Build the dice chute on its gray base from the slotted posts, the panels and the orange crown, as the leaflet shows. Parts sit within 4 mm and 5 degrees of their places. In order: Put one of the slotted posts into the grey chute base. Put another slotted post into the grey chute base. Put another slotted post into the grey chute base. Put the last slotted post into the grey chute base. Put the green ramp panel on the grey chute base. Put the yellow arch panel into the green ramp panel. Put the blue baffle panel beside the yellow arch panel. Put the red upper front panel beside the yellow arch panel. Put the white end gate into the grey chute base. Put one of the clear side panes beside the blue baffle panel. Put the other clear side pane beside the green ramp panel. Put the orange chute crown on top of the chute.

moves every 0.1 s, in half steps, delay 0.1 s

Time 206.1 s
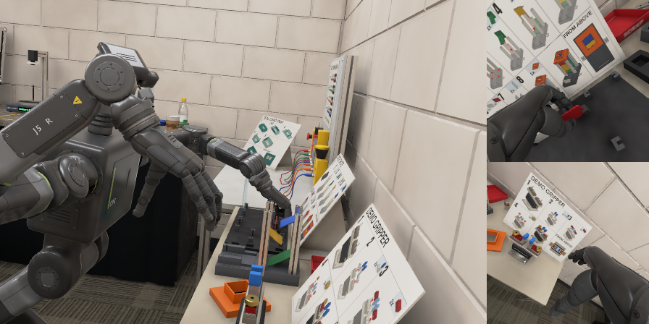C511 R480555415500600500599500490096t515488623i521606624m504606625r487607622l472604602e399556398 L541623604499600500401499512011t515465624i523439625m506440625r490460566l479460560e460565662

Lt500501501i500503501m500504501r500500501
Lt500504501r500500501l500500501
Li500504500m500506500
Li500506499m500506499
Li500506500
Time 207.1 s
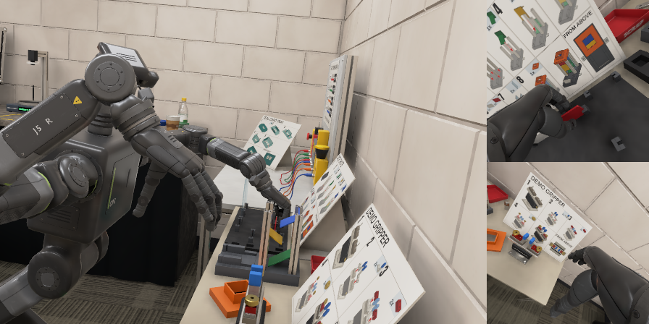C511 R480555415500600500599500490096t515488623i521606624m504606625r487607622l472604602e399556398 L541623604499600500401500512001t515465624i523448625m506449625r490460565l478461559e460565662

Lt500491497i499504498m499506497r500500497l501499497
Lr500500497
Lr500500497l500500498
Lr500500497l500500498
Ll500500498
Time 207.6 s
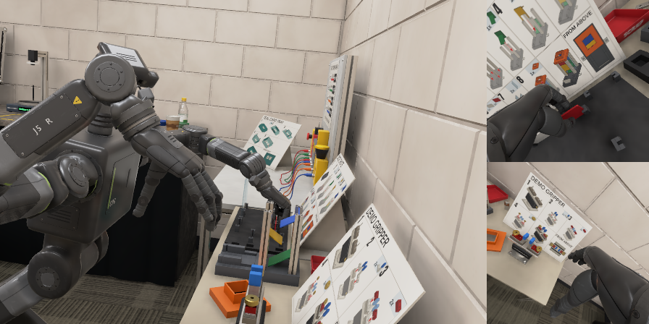C511 R480555415500600500599500490096t515488623i521606624m504606625r487607622l472604602e399556398 L541623604499600500401500513000t515463623i523449624m506449625r490460561l479460555e460565662

Lr500499497l500499498
hold
L499496502
L499486502i500503500r500499499l500499498
L500472500
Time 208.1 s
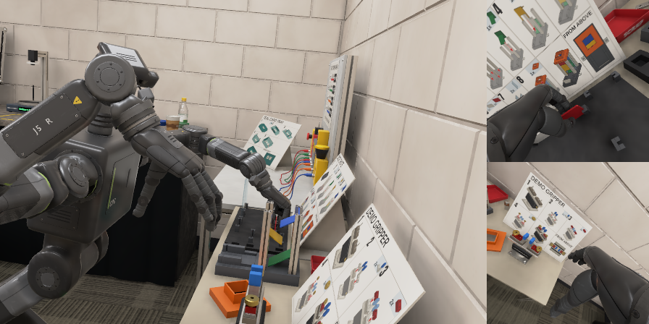C511 R480555415500600500599500490096t515488623i521606624m504606625r487607622l472604602e399556398 L541622604499600500401500513000t515463623i523449625m506449625r490459557l478459551e460565662

L497446497
L497424492r499499499e501474498
L494412473
L492412453
L486424428500500500500i499504498m500505498r500499499
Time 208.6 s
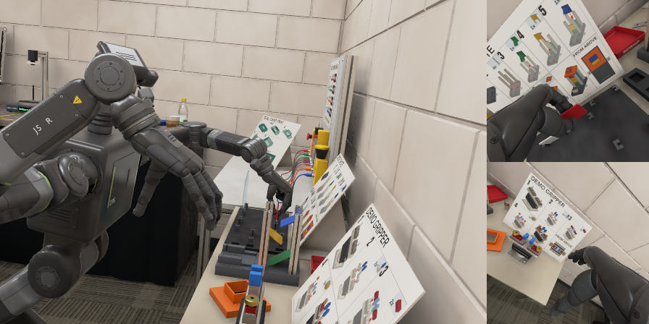C511 R480555415500600500599500490096t515488623i521606624m504606625r487607622l472604602e399556398 L540604598500600499401500512000t515463623i524449625m506450625r490458556l478458551e462560660

L485430415
L482438407501500498500e551462459
L481438404e555458450
L482440402e554456447
L482440402e553456440
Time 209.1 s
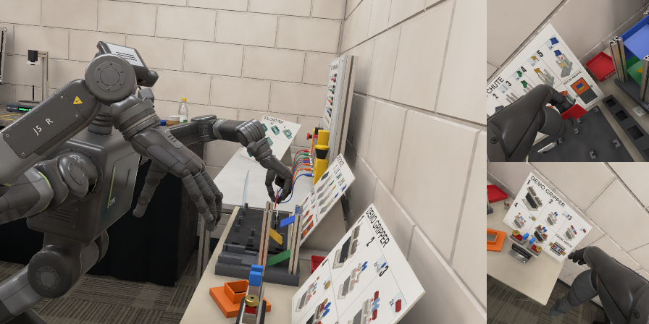C511 R480555415500600500599500490096t515488623i521606624m504606625r487607622l472604602e399556398 L536589574501600500401501512000t515463623i524449625m506450625r490457556l478458551e474551650

L483440405498500499500e547454438
L482440407
L480440406
L481438404
L480440406499500497500
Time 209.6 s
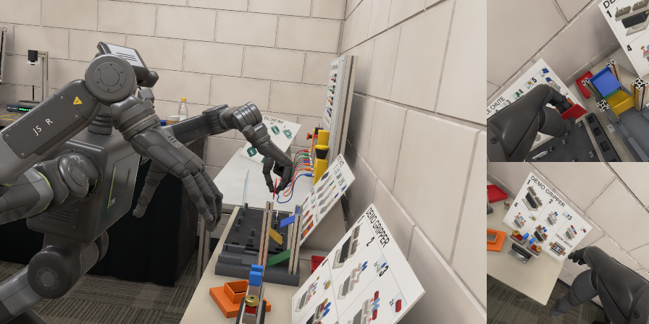C511 R480555415500600500599500490096t515488623i521606624m504606625r487607622l472604602e399556398 L532576553501600499401501512000t515463623i524449625m506450625r490457556l478458551e485540632

L482444407e525452417
L484456417e519458421
L486472428e515468432
L488504447
L491528466
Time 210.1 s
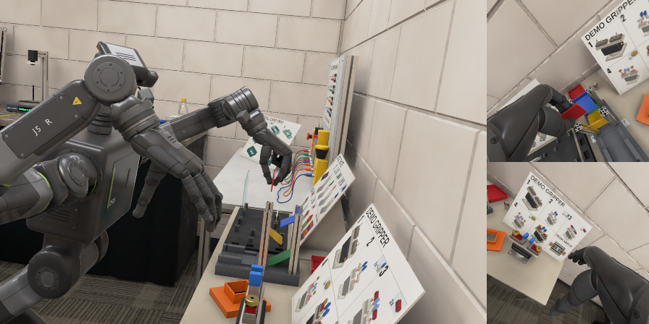C511 R480555415500600500599500490096t515488623i521606624m504606625r487607622l472604602e399556398 L528567533502600499401502512000t515463623i524449625m506450625r490457556l478458551e490531615

L495542482
L496538494
L498528499
L499516502
L499508502
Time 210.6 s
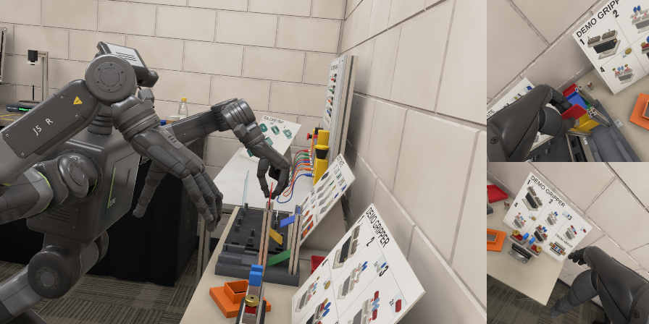C511 R480555415500600500599500490096t515488623i521606624m504606625r487607622l472604602e399556398 L527576530502600499401502512000t515463623i524449625m506450625r490457556l478458551e492535613

L499504502
hold
L498500504
hold
hold
